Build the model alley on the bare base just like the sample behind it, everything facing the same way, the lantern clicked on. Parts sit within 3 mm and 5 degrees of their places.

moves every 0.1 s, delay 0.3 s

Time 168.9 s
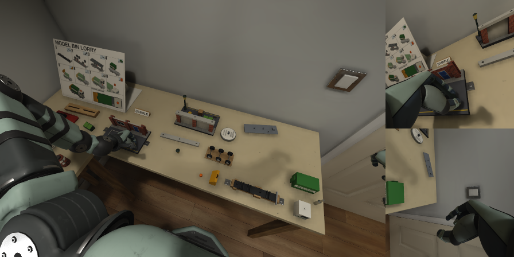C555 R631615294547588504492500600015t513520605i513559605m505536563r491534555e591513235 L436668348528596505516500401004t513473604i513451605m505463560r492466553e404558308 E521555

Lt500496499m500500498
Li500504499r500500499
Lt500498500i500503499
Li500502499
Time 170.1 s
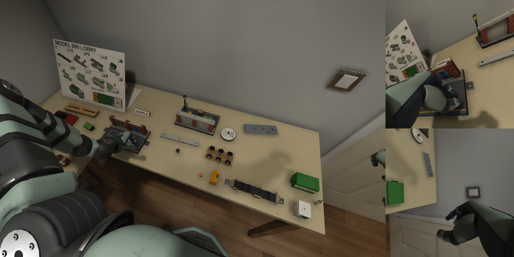C555 R631615294547588504492500600015t513520605i513559605m505536563r491534555e591513235 L436670348529595509516505401004t513474605i513451606m505463560r491466553e403561308 E521555

L500505499
L500505499m500500501
L500505498
L500503499
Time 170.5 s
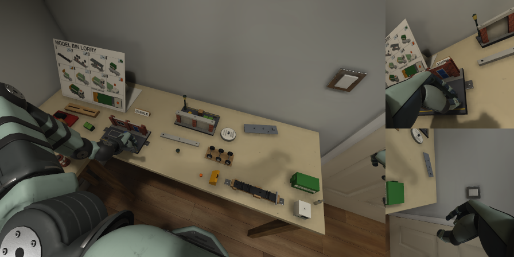C555 R631615294547588504492500600015t513520605i513559605m505536563r491534555e591513235 L436672348529595510517505402004t513474605i513451606m505463561r492466554e402564308 E521555

L500501499t500499499
hold
hold
hold
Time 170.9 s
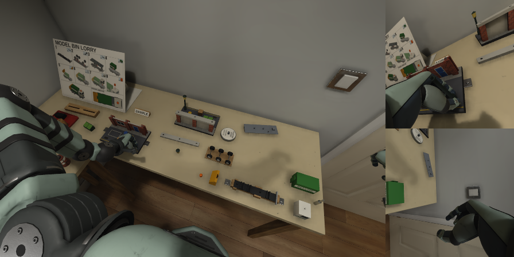C555 R631615294547588504492500600015t513520605i513559605m505536563r491534555e591513235 L436674348529595510517505402004t513473605i513451606m505463561r492466554e403565308 E521555

Li500501500
L500498499t500500501i500499500
Lt500501500
Li500499500
Lt500501500i500499500
Lt500502500i500498500
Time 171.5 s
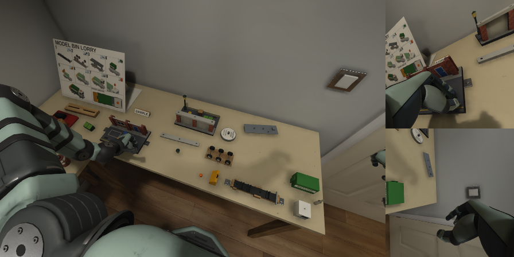C555 R631615294547588504492500600015t513520605i513559605m505536563r491534555e591513235 L436673348529595510517505402005t513474605i513451606m505463561r492466554e403565308 E521555

Lt500505500i499494500
Lt500505500i499492500r500500501
Lt500503500m500500501
Lt500501500i500497500
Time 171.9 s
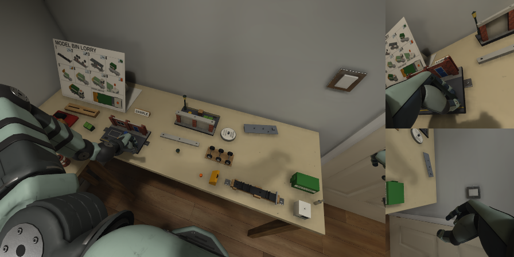C555 R631615294547588504492500600015t513520605i513559605m505536563r491534555e591513235 L436673348529595510517505402010t513477605i513447606m505463562r492466554e403565308 E521555

Lt500498500i500501500
L500491498t500501500i500498500
L500480498t500505500i500494500
L500471499t500506500
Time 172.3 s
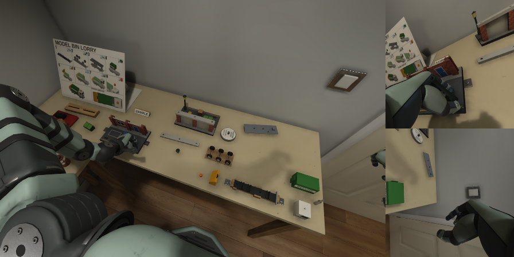C555 R631615294547588504492500600015t513520605i513559605m505536563r491534555e591513235 L436673348529595510517505402013t512479605i513443606m505463562r492466555e403565308 E521555

L500467499
L500466499
L500467499
L501473499500501501500
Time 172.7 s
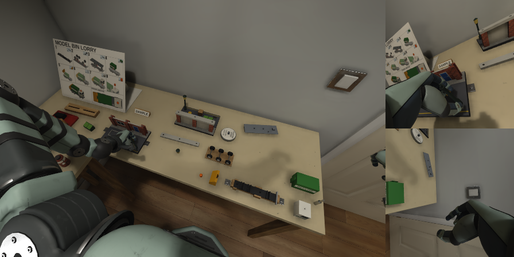C555 R631615294547588504492500600015t513520605i513559605m505536563r491534555e591513235 L436662348529595510516505401021t512484605i513438606m505463562r492466555e403555306 E521555

L504480499500504503500e510479497
L509487499500508505500e510485500
L514491498499512506500
L518494498499515508500
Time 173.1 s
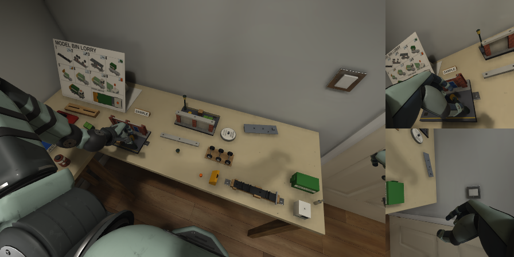C555 R631615294547588504492500600015t513520605i513559605m505536563r491534555e591513235 L437652348527596509512506401021t512484605i513437606m505463562r492466555e407543304 E521555

L520496498499517509500
L521497498500517509500
L521498497501517509500
L520499496501517509500
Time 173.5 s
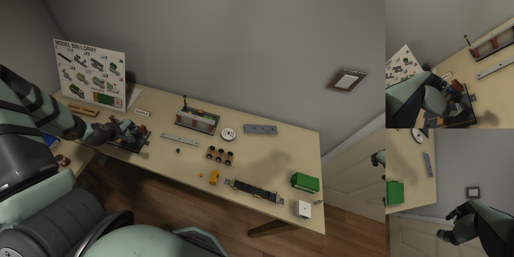C555 R631615294547588504492500600015t513520605i513559605m505536563r491534555e591513235 L443650347518598503493505400022t512484605i513437606m505463562r492466555e414538307 E521555

L520500497502517509500
L520500497502517508500
L520501497503517508500
L520501497503518508500
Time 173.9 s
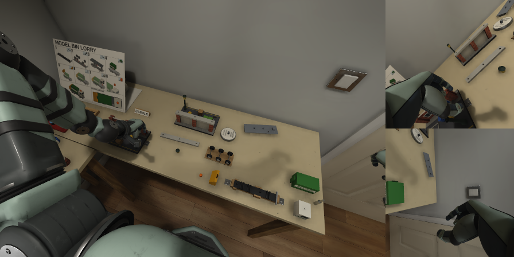C555 R631615294547588504492500600015t513520605i513559605m505536563r491534555e591513235 L452650346504600503466504406022t512484605i513437606m505463562r492466555e421536310 E521555

L520502496504518508500
L519503496505517508500
L519503496505517508500
L519504496505517507500
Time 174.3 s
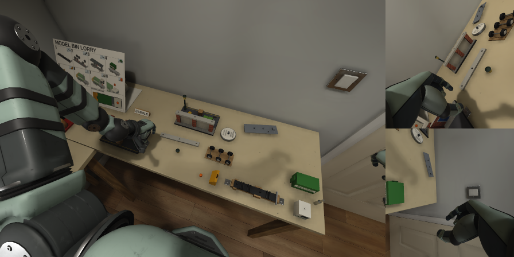C555 R631615294547588504492500600015t513520605i513559605m505536563r491534555e591513235 L459650346495600507445503416022t512484605i513437606m505463562r492466555e428536313 E521555

L519504496506517507500
L519506496506517506500
L519506496507517506500
L519508496507517506500
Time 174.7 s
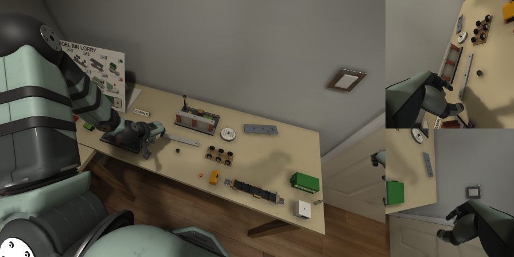C555 R631615294547588504492500600015t513520605i513559605m505536563r491534555e591513235 L467652345487598517427502432022t512484605i513437606m505463562r492466555e435538317 E521555

L519508496507517505500
L518511496508517505500
L518512496508518504500
L517516496508516504500
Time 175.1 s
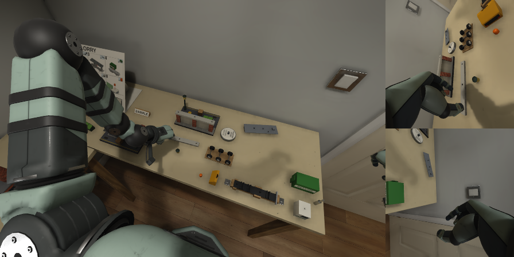C555 R631615294547588504492500600015t513520605i513559605m505536563r491534555e591513235 L475655344485594530412501452022t512484605i513437606m505463562r492466555e440542320 E521555

L515519496507514503500
L510521497505510502500
L505520498503506500500
L501514499501503500500
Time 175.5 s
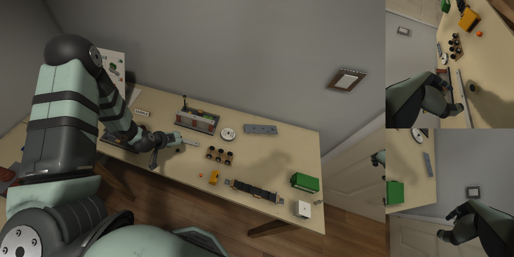C555 R631615294547588504492500600015t513520605i513559605m505536563r491534555e590513235 L483663343488589544403500475022t512484605i513437606m505463562r492466555e445551324 E521555

L499507499
L500501499
hold
L500500499
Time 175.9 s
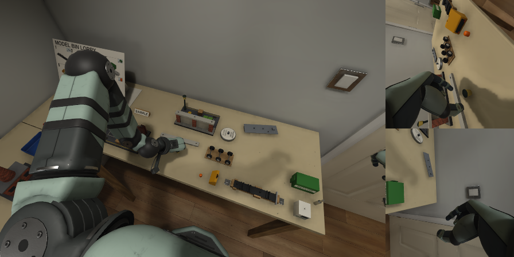C555 R631615294547588504492500600015t513520605i513559605m505536563r491534555e591513235 L484668343490588546402500479022t512484605i513437606m505463562r492466555e446558326 E521555

hold
L499500499
hold
hold
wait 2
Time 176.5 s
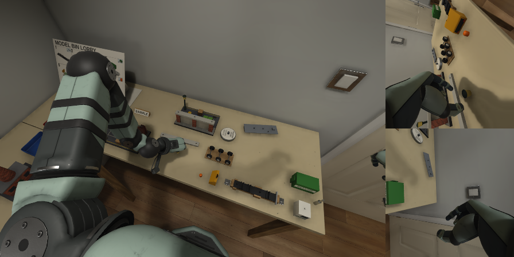C555 R631615294547588504492500600015t513520605i513559605m505536563r491534555e590513235 L484668343490588546402500479022t512484605i513437606m505463562r492466555e446559326 E521555

hold
L499500499
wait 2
L500507498t500497500i500503500
L501515498t500494500i500506500
L501519498t500493500i500507500
L500517499t500494500i500507500
L499510499t500495500i500507500
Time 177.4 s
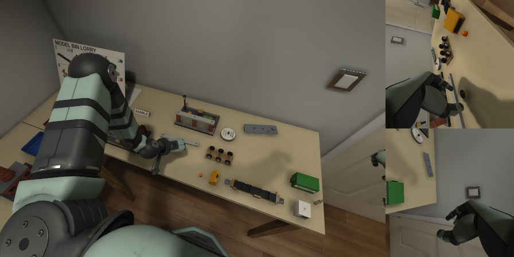C555 R631615294547588504492500600015t513520605i513559605m505536563r491534555e591513235 L484672342490588546402500479016t512481605i513441606m505463562r492466555e447562327 E521555

Lt500495500i500508500
Lt500495500i501508500
Lt500495499i501508499
Li501506498
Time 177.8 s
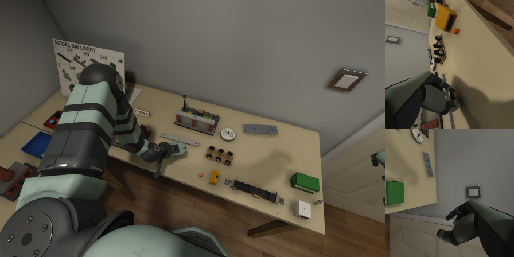C555 R631615294547588504492500600015t513520605i513559605m505536563r491534555e591513235 L484676342490588546402500479006t513475605i513449606m505463562r492466555e447567327 E521555

Lt501491497i502510496m500500498r500499498
Lt501487496i502513495m500500497r500500497
Li502512495
Lm500500497r500500498
